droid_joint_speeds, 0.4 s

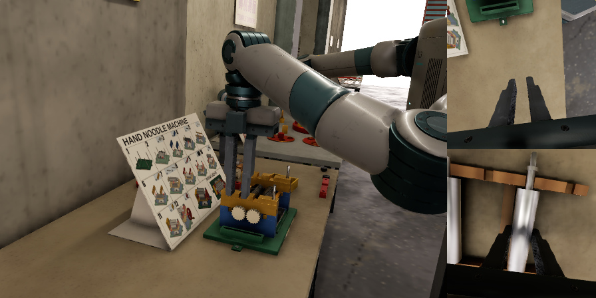R joints 79 49 -103 66 -88 67 -147, 680 -474 28, 0 0 -100, -25 -97 0, 37. L joints 63 50 -52 108 -102 110 125, 573 328 218, 0 0 -100, -97 26 0, 19. Torso joints 769. Base. Camera 540 984 483, 10 -96 -27, -99 -11 5

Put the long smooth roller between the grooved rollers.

[0.27, 0.13, 0.00, 0.32, 0.00, 0.23, 0.25, 1.00, 0.00, 0.01, 0.00, 0.01, 0.01, 0.00, 0.00, 0.85, -0.001, 0.000, 0.000, 0.000]
